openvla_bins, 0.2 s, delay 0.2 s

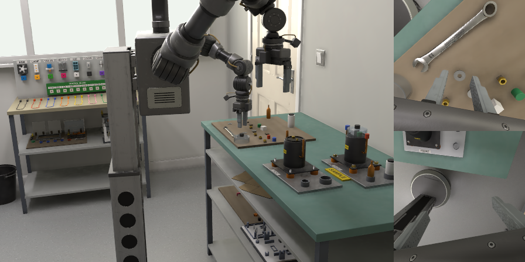R 243 -145 1464, 3 96 28, 59 21 -78, 110. L 228 -33 2289, 3 96 27, 59 -23 77, 39. Base. Camera 666, -3 -96 -28

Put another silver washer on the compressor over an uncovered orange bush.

128 128 128 128 128 128 255 129 130 128 128 128 128 91 128 128 128
